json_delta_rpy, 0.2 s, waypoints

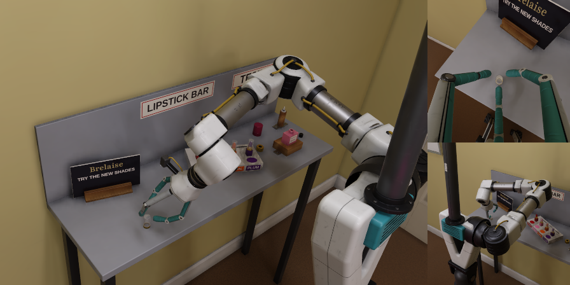R 495 191 63, 53 27 -80, 3 -95 -30, 36, tips 0 -25 199, 21 12 199, -21 12 200. Base. Camera -152 680 858, 56 -61 -56, -68 -73 11

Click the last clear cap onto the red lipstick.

{"arm": {"position": {"x": 4.5, "y": 1.5, "z": -28.3}, "rotation": {"roll": -0.1, "pitch": 0.0, "yaw": 0.0}, "thumb": {"thumb_x": 0.0, "thumb_y": 0.1, "thumb_z": 0.0}, "index": {"index_x": 0.0, "index_y": -0.1, "index_z": 0.1}, "middle": {"middle_x": 0.1, "middle_y": 0.0, "middle_z": 0.1}}, "base": {"forward": 0.1, "left": 0.1, "turn_left": 0.0}}
